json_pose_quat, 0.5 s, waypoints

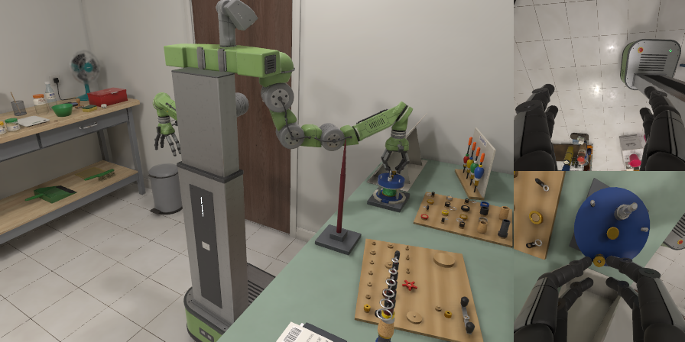R 461 -550 129, 0 0 -100, -54 84 0, 19, tips 18 -18 147, 18 18 146, -18 18 147, -18 -18 147. L 37 471 124, 0 0 -100, 0 -100 0, 126, tips 18 74 147, 18 -74 147, -18 -74 147, -18 74 147. Base. Camera -1079 -1060 820, 70 59 -41, 63 -77 -3
{"right": {"position": [0.461, -0.550, 0.129], "rotation": [0.000, 0.281, -0.960, 0.001], "gripper": 0.019, "thumb": [0.018, -0.018, 0.147], "index": [0.018, 0.018, 0.146], "middle": [-0.018, 0.018, 0.147], "ring": [-0.018, -0.018, 0.147]}, "left": {"position": [0.037, 0.471, 0.124], "rotation": [0.000, 1.000, 0.000, -0.001], "gripper": 0.126, "thumb": [0.018, 0.074, 0.147], "index": [0.018, -0.074, 0.147], "middle": [-0.018, -0.074, 0.147], "ring": [-0.018, 0.074, 0.147]}, "base": [0.000, 0.000, 0.000]}

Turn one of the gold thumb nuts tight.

{"right": {"position": [0.449, -0.542, 0.128], "rotation": [0.002, 0.656, -0.754, -0.001], "middle": [-0.018, 0.017, 0.147], "ring": [-0.018, -0.017, 0.147]}}
